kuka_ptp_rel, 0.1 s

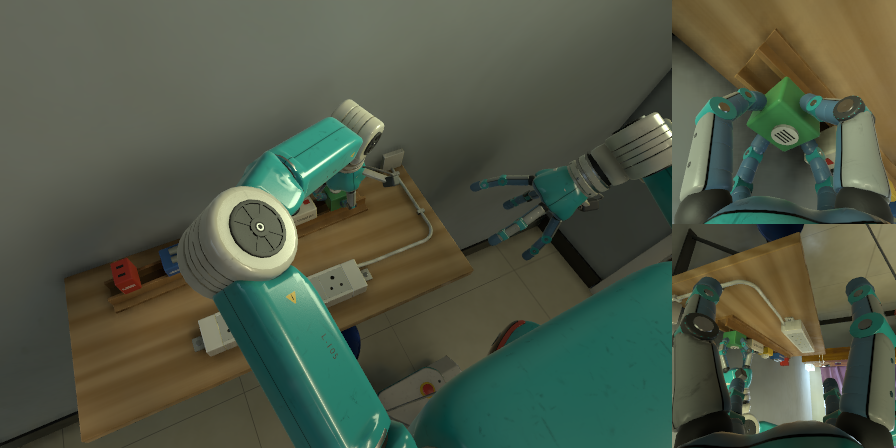R joints 65 50 -23 144 91 -90 -14, 315 -100 987, 22 57 -79, -45 78 43, 126, tips 0 -73 123, 72 0 123, 0 72 123, -72 0 123. L joints 118 39 -106 86 -71 64 -116, 547 93 905, 21 -1 -98, -98 0 -21, 44, tips 0 28 124, 30 0 124, 0 -29 124, -30 0 124. Torso joints 326. Base. Camera 129 325 1551, 46 -26 -85, -45 -89 2

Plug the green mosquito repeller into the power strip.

L: PTP_REL {A1 0.03, A2 0.02, A3 0.00, A4 0.06, A5 -0.01, A6 -0.01, A7 0.04}
L: GRIP(26.6)
L: SET_thumb({thumb_x 0.0, thumb_y -13.6, thumb_z -7.5})
L: SET_index({index_x -18.3, index_y 0.0, index_z -12.5})
L: SET_middle({middle_x 0.0, middle_y 17.6, middle_z -11.5})
L: SET_ring({ring_x 18.3, ring_y 0.0, ring_z -12.5})
